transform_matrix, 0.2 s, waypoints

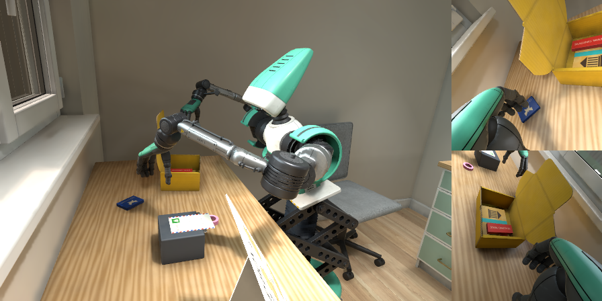R 405 -369 179, -1 0 -100, 77 64 -1, 47, tips 15 16 124, 21 78 125, 4 78 126, -12 78 122, -27 80 110. L 601 97 129, -2 0 -100, -55 84 1, 79, tips 15 0 125, 21 -94 125, 4 -94 125, -13 -94 122, -28 -94 107. Base. Camera 654 950 495, -29 -90 -31, -95 30 5
right matrix: -0.638 0.770 -0.010 0.405 0.770 0.638 -0.002 -0.369 0.005 -0.010 -1.000 0.179; gripper: 0.047; thumb: 0.015 0.016 0.124; index: 0.021 0.078 0.125; middle: 0.004 0.078 0.126; ring: -0.012 0.078 0.122; little: -0.027 0.080 0.110
left matrix: -0.837 -0.546 -0.022 0.601 -0.546 0.838 0.000 0.097 0.018 0.012 -1.000 0.129; gripper: 0.079; thumb: 0.015 0.000 0.125; index: 0.021 -0.094 0.125; middle: 0.004 -0.094 0.125; ring: -0.013 -0.094 0.122; little: -0.028 -0.094 0.107
base: 0.000 0.000 0.000

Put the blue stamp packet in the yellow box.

right matrix: -0.638 0.770 -0.011 0.405 0.770 0.638 -0.002 -0.369 0.005 -0.009 -1.000 0.179; gripper: 0.046; index: 0.021 0.077 0.126
left matrix: -0.794 -0.608 -0.014 0.649 -0.608 0.794 0.008 0.078 0.006 0.015 -1.000 0.113; thumb: 0.015 -0.001 0.125; index: 0.021 -0.093 0.125; middle: 0.004 -0.093 0.125; little: -0.028 -0.096 0.107
